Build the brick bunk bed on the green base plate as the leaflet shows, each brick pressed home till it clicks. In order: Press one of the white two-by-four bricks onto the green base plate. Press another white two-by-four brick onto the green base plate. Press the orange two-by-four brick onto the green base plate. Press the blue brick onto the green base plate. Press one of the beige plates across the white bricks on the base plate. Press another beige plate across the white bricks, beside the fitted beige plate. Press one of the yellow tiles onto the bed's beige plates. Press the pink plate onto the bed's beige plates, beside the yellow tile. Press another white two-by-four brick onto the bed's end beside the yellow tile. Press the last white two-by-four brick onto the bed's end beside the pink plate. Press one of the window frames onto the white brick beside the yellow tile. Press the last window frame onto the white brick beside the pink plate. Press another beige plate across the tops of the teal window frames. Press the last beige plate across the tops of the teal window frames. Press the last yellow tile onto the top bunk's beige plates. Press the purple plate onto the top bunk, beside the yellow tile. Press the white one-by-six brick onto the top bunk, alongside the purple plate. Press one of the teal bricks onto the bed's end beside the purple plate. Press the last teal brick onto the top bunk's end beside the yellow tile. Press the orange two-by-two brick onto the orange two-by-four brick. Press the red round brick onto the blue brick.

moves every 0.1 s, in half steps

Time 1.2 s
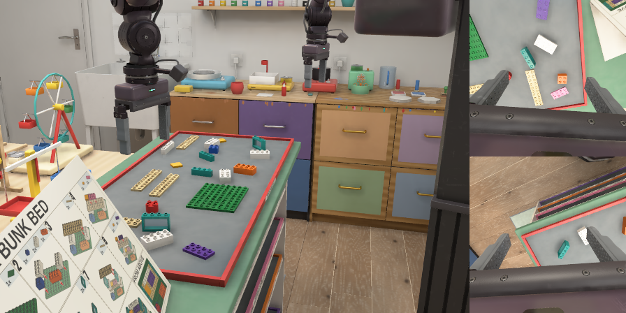C518 R566572650500600500449500414110e621451638 L455575490500600500449500414110e492478433

R502498499 L502498499
L512490498496502499500
L527478497487506500500
L543462496479508501500e485480524
Re489496499 L559450495470512500500e480458541
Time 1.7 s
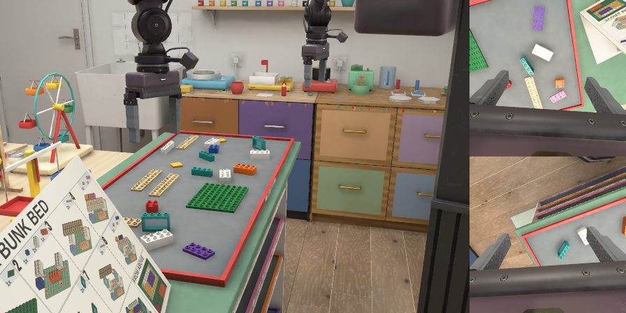C518 R566572650500600500449500414110e620451638 L462569489500599488444490417110e491476434

L566444495466514499500e474432566
R504500499 L568440494464514500500e478408579
L565438493464514500500e488396595
L566438488464512500500e499400604
L566438488464512500500e511408608
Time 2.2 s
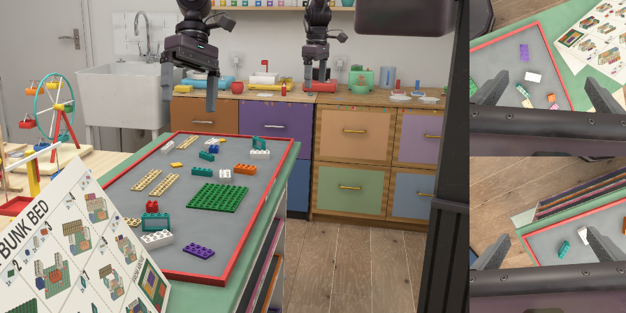C518 R566572650500600500449500414110e620451638 L480552488496590456434465433110e487452455

L566438488464514500500e521416613
L564438489466512499500e534426613
L564438491465512497500e544436612
L564438491463512498500e554446610
L565438493464514500500e566450608
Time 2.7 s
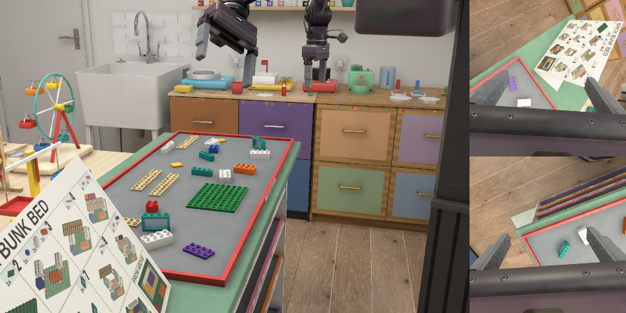C518 R566572650500600500449500414110e620451638 L497535487489570430427446458110e498432485

L557444493470512500500e572456594
L547456495476508498500e565468573
L530474494484504497500e543484547
L511490494e520496521
hold
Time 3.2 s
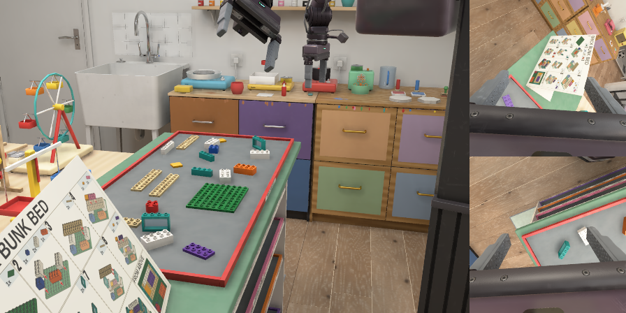C518 R566572650500600500449500414110e620451638 L505527486485559420424441471110e511424500

hold
L501500497500500500500
hold
L501500497502502499460
L493506498503508497460e512492504
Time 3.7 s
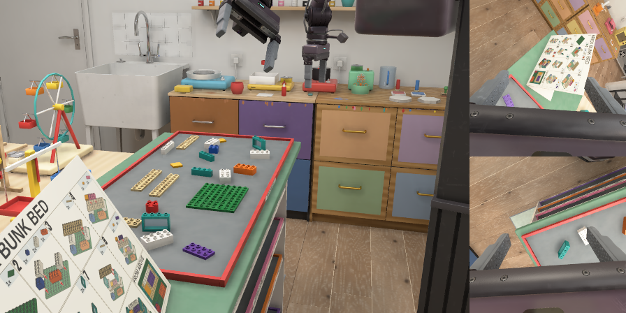C518 R566572650500600500449500414110e620451638 L505527487484559421424442472110e511424500

L482512498506514492460e521484506
L474516498508522487500e511486494
L468520498511528483500e498490482
L466522499513528483460
L466522499513528483460
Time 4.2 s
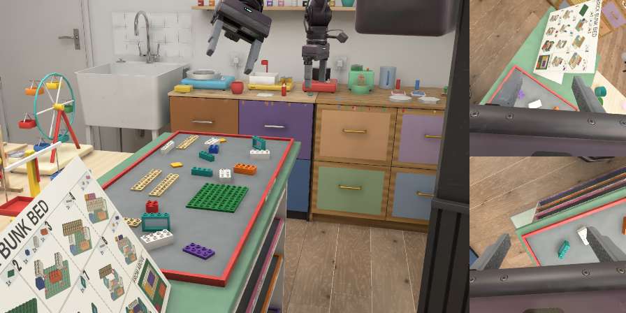C518 R566572650500600500449500414110e620451638 L497533487477569431411456486064e513420497

L466520499511530483500e480504465
L466520501511530483500e462514451
L468522500511528483500e455522441
L466522501512528485500e455526435
L466522501511528483500e457530430
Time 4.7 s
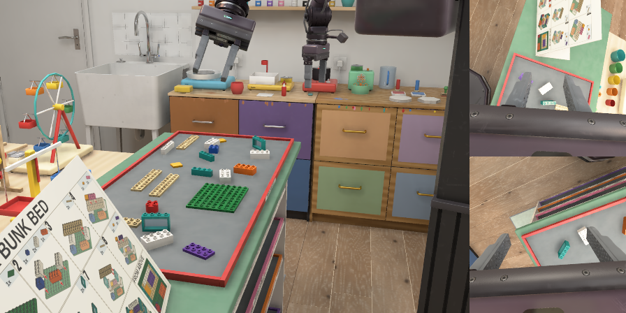C518 R566572650500600500449500414110e620451638 L487539488472580447404472508046e503424481

L468520500511528483500e463532428
L471520501513530483500e469534426
L471520501513530483500e474536424
L469520502512528485500e479540427
L468520500512528485500e485542431
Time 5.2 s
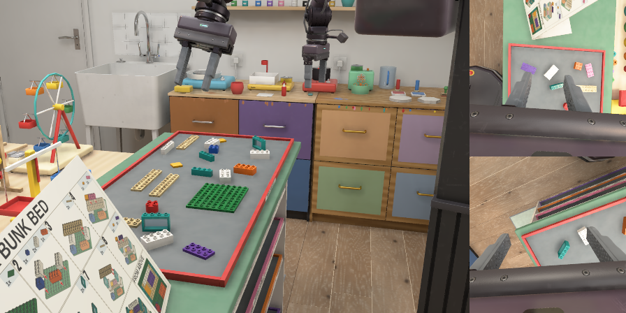C518 R566572650500600500449500414110e620451638 L478545489473590465406485532046e495434460

L470520500511530483500e490540434
L471520501511530483500e494540439
L472520503511528483500e496542444
L471518501511528483500e499544448
L471518501511530483500e500544451
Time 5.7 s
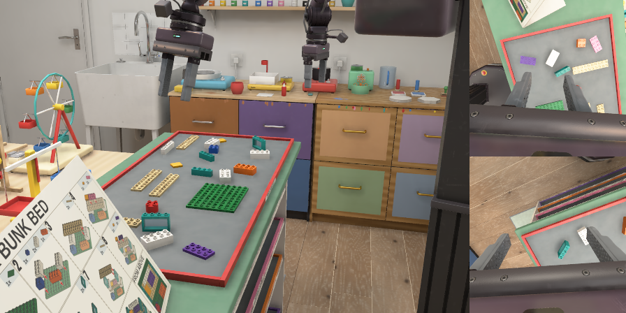C518 R566572650500600500449500414110e620451638 L469551490482596481417495556046e495445442

L473518501512530485500e501544460
L473518501512528485500e500542468
L473518501511528483500e499538477
L473518501511530483500e497534486
L473518503511528483500e495532491
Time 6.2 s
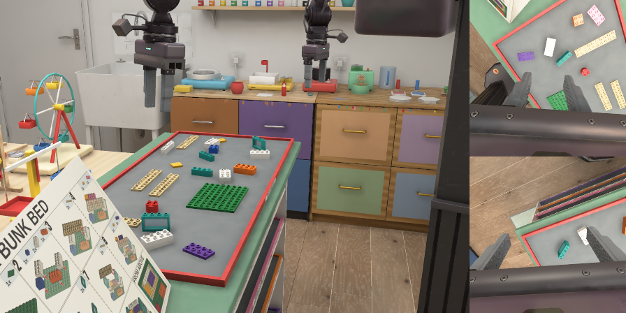C518 R566572650500600500449500414110e620451638 L461556490494600496436500576046e495456433

L480514503510522486500e493526498
L487510500508516491500e494518502
hold
L501498497500502500500
hold
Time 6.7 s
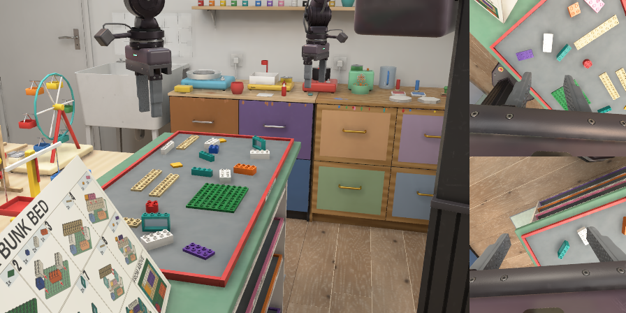C518 R566572650500600500449500414110e620451638 L458558490500600500444500583046e494461432

hold
L502500499
hold
hold
hold
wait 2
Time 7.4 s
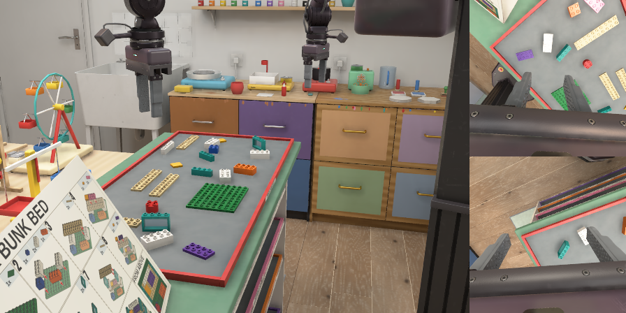C518 R566572650500600500449500414110e620451638 L458558490500600500443500582046e494461432

R504496501
R506494504
R509494508501498502500
R512492511
R513490514501498504500
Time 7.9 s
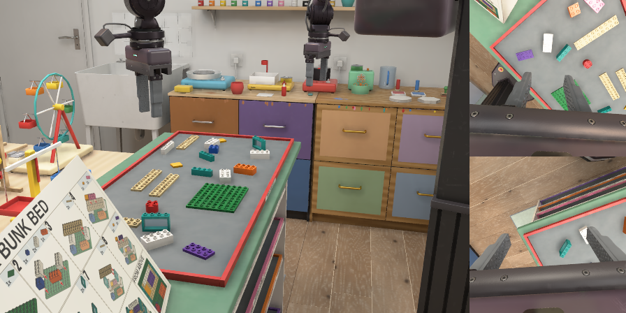C518 R568571652499600500450500414110e622451638 L458558490500600500443500582046e494461432

R516490516501496504500
R517490518501496504500
R519488519499496504500
R520488516499496504500
R522490514500494506500
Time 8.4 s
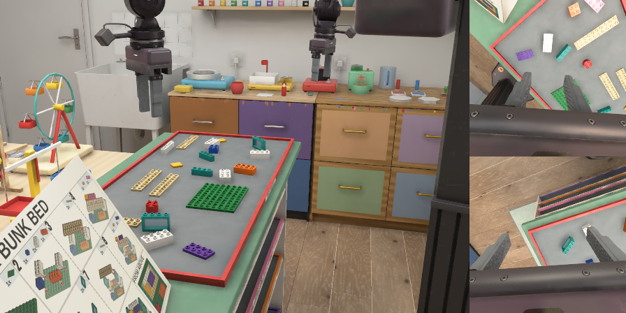C518 R572568657494600500453497412110e630451637 L458558491500600500443500582046e494461432

R522492514498492507500e535516497
R520494510498492507500
R517498507497490510500
R514500504497488510500e532524495
R509502497496486512500e534532495
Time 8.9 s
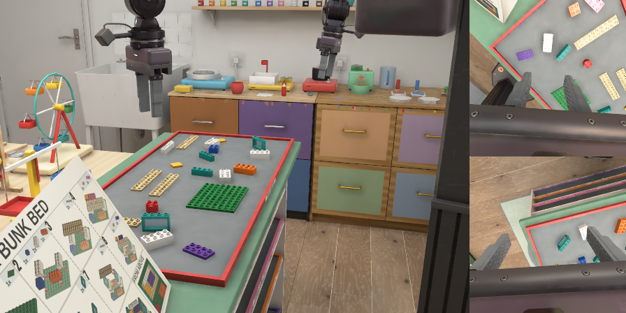C518 R576568660486599496463491407110e641456635 L458558491500600500443500582046e494460432

R505506490494484513500e532536495
R497508484494482515500e526536495
R489510479495478516500e524544496
R480512471495476516500e518554498
R471512463496474518500e516554499
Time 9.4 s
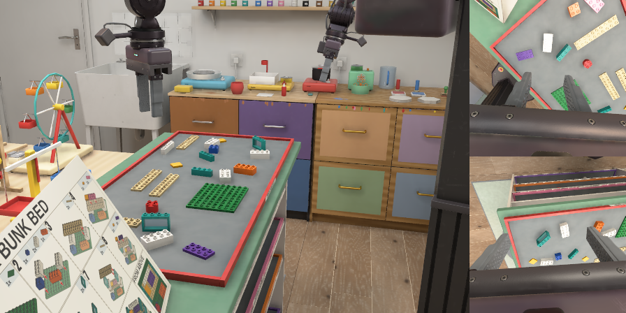C518 R572571655473595486485481403110e649466634 L458558491500600500443500582046e494461432

R461512458494470521500e509558501
R449510456495466523500 L503500497
R445510449497464522500
R437504445499460523500e483558506
R434502442500456525500e472554510
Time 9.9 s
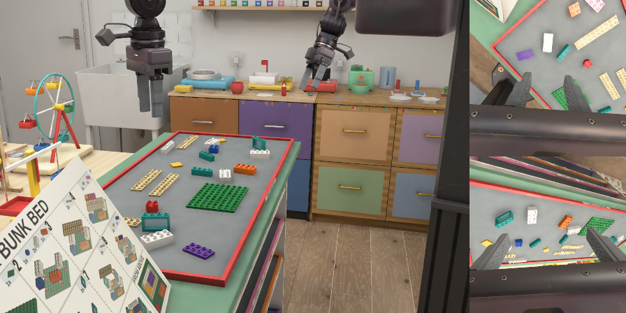C518 R557574642461587471524479405110e648481634 L458558491500600500443500582046e494460432

R429500440505450526500e463552510
R434504436508446525500e454544514
R439502438511442526500e449536513
R444500441515438525500e445530512
R451502443517436526500e441520514
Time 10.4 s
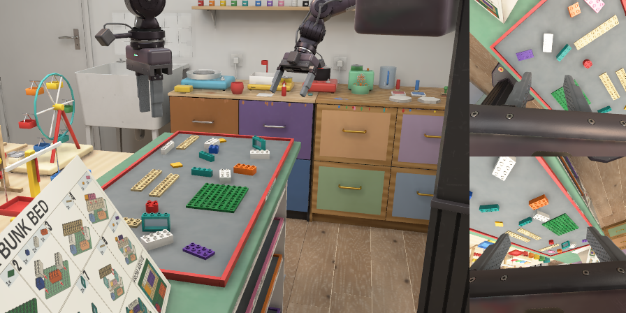C518 R539575624462581456574499433110e636491637 L458558490500600500443500582046e494460432

R453500448520434527500e437514513
R459498453524432526500e433502514
R465498459525432523500e432496512
R470496468525432523500e434490510
R475496475524432521500e433482508
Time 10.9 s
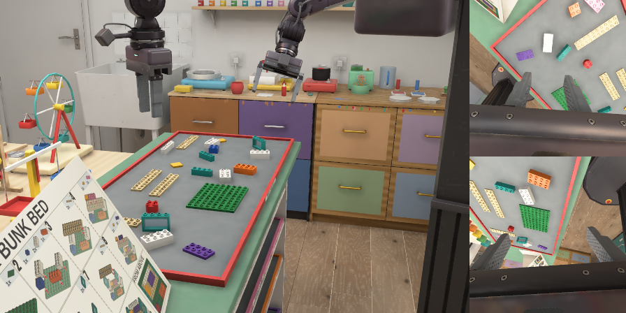C518 R528575613473583452596528496110e620491640 L458558490500600500443500582046e494460432

R478494484526434521500e435472507
R484490495527436518500e438470504
R487488504527438516500e441466501
R489488512526440514500e445460500
R493486522527444510500e450460496
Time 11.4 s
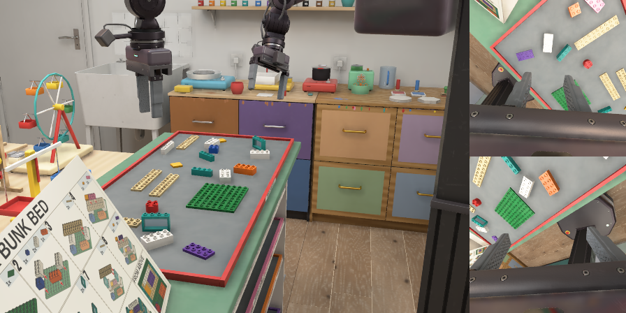C518 R524572614486591462573535558110e604482641 L458559490500600500443500582046e494460432

R494482527526448508500e453458497
R494480532525450506500e456456494
R496478537525454504500e461458492
R499476540522458503500e467456490
R501474542522460501500e471454489
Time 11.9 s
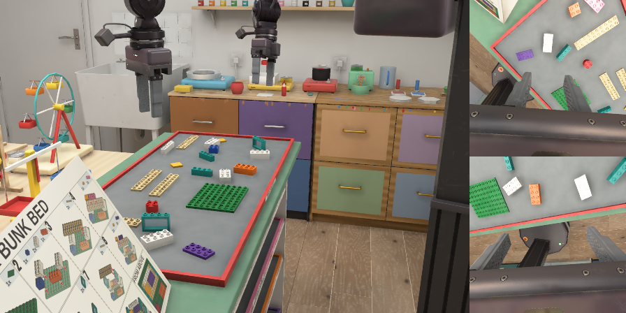C518 R522567625495598480537521591110e595469639 L458558490500600500443500582046e495461431

R501474542520464502500e473462488
R503474539517470501500e477468489
R504476537516474499500e479470488
R503478533515478499500e481472487
R503478528512482498500
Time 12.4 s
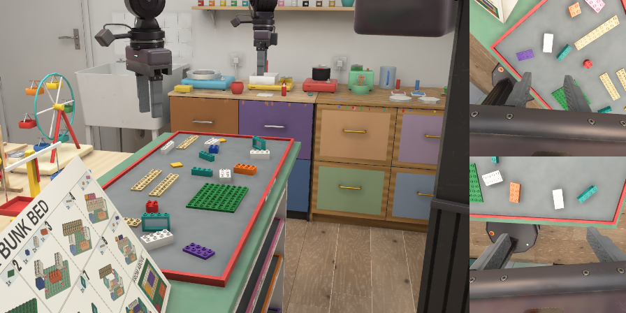C518 R521560635499600494511506599110e591459637 L458558490500600500443500582046e494461432

R504482524510486499500
R504486518508488499500
R504490511506492498500
R503494508
L502498499
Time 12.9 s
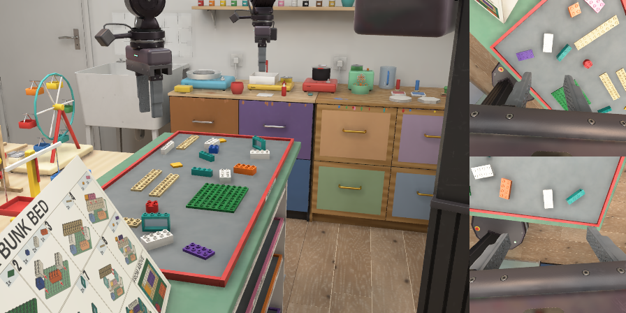C518 R522557639500600500503500600110e590457636 L458558490500600500443500582046e495461432

hold
R504498499
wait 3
R504498499
R506498498
hold
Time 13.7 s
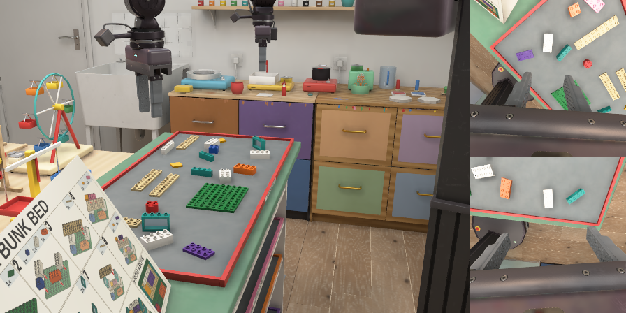C518 R522557639500600500504500600110e590456636 L458558490500600500443500582046e494461432

hold
hold
R502502499 L502502499
R502508499e490506495 L502508499e496510506
R504518499e492516496 L504518499e496522506
R504526499e495528497 L504526499e497528505
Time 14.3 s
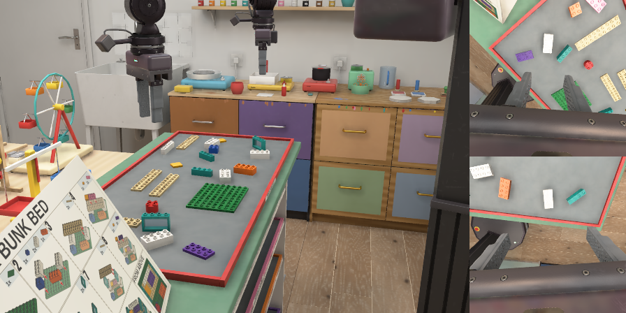C518 R522560639500600500504500600110e590458635 L458562490500600500443500582046e494463432

R502534499e493538498 L502534499e496536508
R502542499e493544498 L502542499e496540508
R504550501e491548499 L502548499e494544508
R504548501e491546499 L503546501e494542508
R502540499e493542498 L504540499e496538508
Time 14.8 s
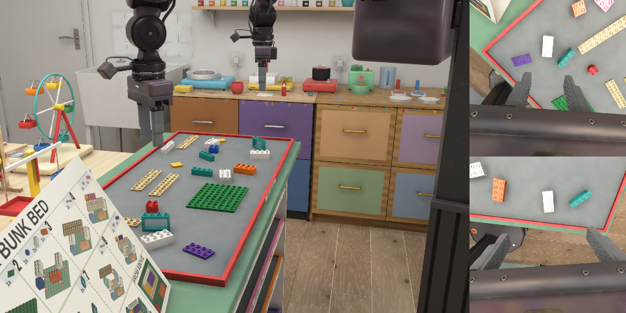C518 R522573639500600500503500600110e590470635 L458574490500600500443500582046e494475432

R502538499e493542498 L504538499e497538505
R504538499e493542498 L504538499e496540506
R504536499e493540498 L502536499e496538508
R502538499e493542498 L502538499e496538508
R502538499e493542498 L502536499e497538505
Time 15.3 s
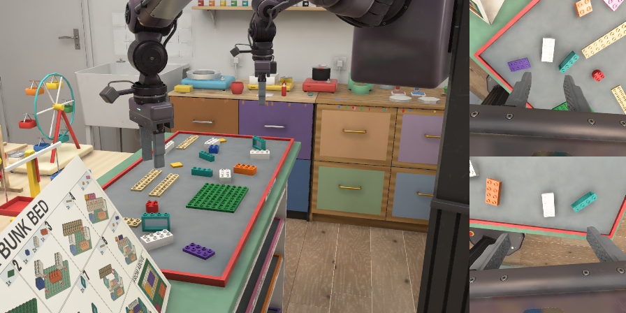C518 R522584639500600500504500600110e590481635 L458586490500600500443500582046e494486432

R503540501e493542498 L504538499e496540506
R503536501e493540498 L504536501e496538506
R504536499e495538497 L504536499e496536508
R504538499e495542497 L502538499e496538508
R502540499e493546498 L502540499e496542506
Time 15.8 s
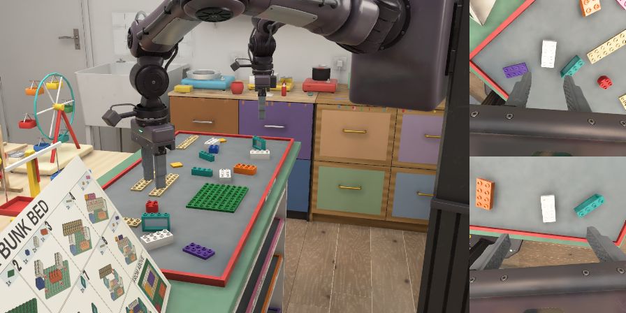C518 R522595639500600500503500600110e590492635 L458597490500600500443500582046e494497432

R502540499e493544498 L502538499e496540506
R502540499e493542498 L502538499e496538508
R502538499e495542497 L503538501e496538508
R503540501e495544497 L502540499e496542506
R504540499e496544499 L502540499e497542505
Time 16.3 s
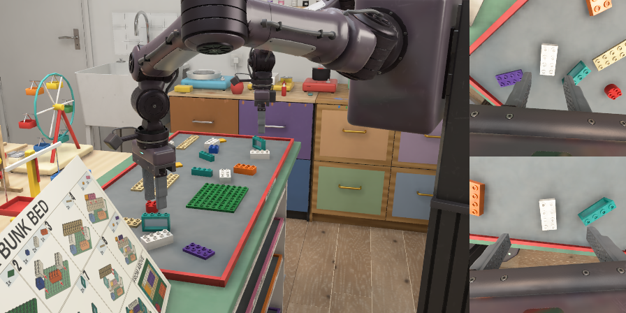C518 R522607639500600500504500600110e590504635 L458608490500600500443500582046e494508432

R504540499e496542499 L502538499e497540505
R502538499e493542498 L504538499e496540506
R502536499e493540498 L504536499e496538506
R502532499e495536497 L502532499e497534505
R502524499e497532497 L502524499e499532504
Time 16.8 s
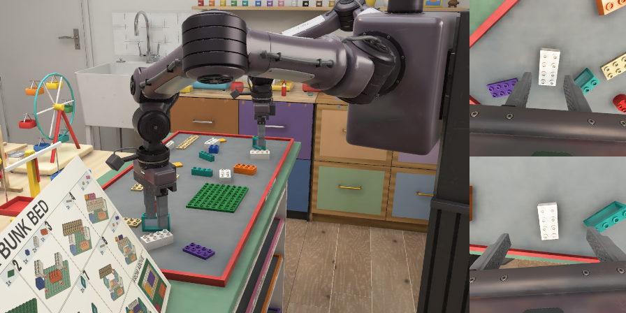C518 R522617639500600500504500600110e590514635 L458618490500600500443500582046e494519432

R502512499e497522497 L502512499e497520505
R504504501 L502502499
hold
hold
R502500499
hold
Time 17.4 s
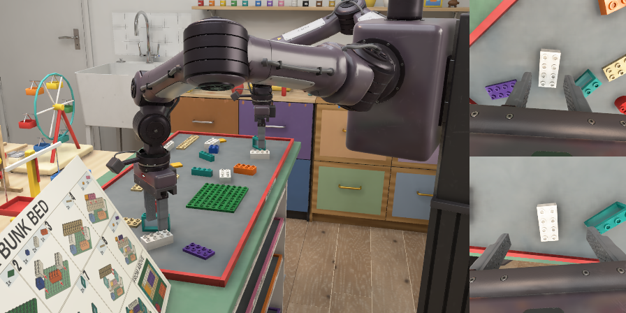C518 R522618639500600500503500600110e590517635 L458619490500600500443500582046e494522432

L502504499
L501516502e492516507
L500528500e490524508
L500536500e491524510
L500534500e493524504
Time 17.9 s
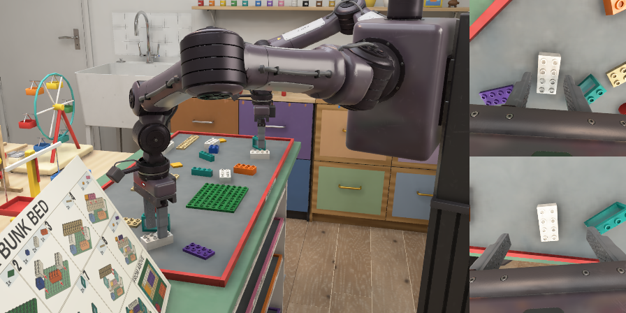C518 R522618639500600500504500600110e590517635 L458625490500600500443500582046e493526432

L502524499
L504516499
hold
hold
L502498499500500500475
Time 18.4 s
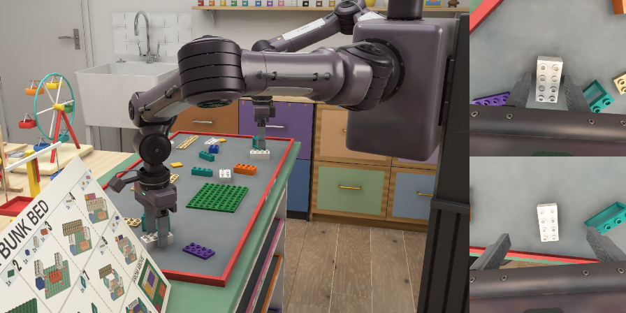C518 R522618639500600500504500600110e590517635 L458629490500600500443500582046e493529433

hold
hold
hold
hold
hold
R502500499500498500460
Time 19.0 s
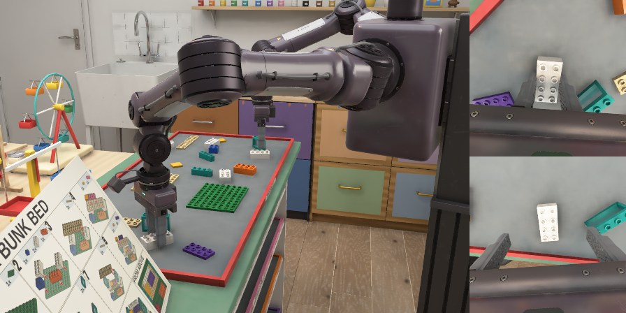C518 R522618639500600500503500600110e590517635 L458629490500600500443500582031e493529433

R502500499500498500460 L502482499
R501498497500500500460 L503458501
R501506497e497516503 L504438505
R502516499501500502460e496528506 L509430508500504500500
R503518501501500502460 L515434520500512500500
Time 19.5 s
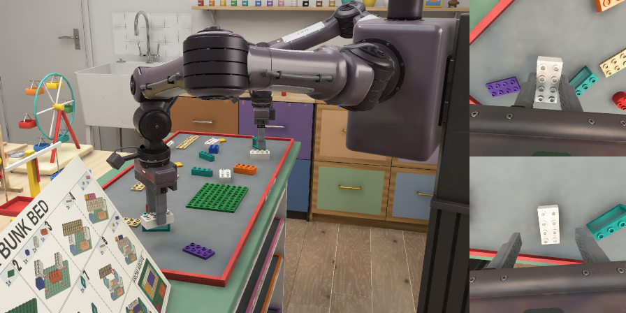C518 R522621639500600500503500600071e590520636 L459616492500600500446499584031e494525430

R503508501500500500468 L521446531500516500500
L528460539500520500500
L533472548499526498500
L537482553499528498500
L539490554500528500500e483480544
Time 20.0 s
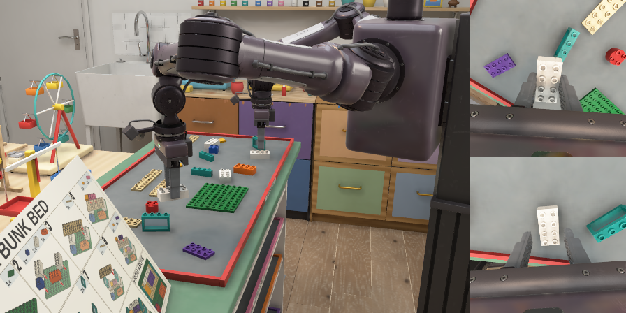C518 R522621639500600500503500600045e590520636 L467607505500600500466500594031e492521437

L537498553500528500500
L536504551500528500500
L537510553502528499500
L537514553502528499500
L537520553500528500500
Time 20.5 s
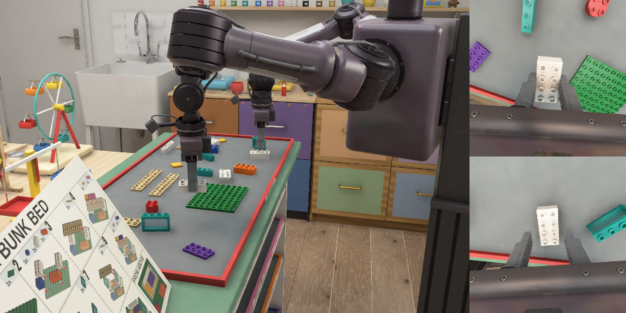C518 R522621639500600500503500600045e590520636 L477610520501600500493500600031e487518449

L537524553501528502500e486498558
L537526553503528501500e489500561
L537530553502528499500
L533534548500526500500
L528538539500522500500
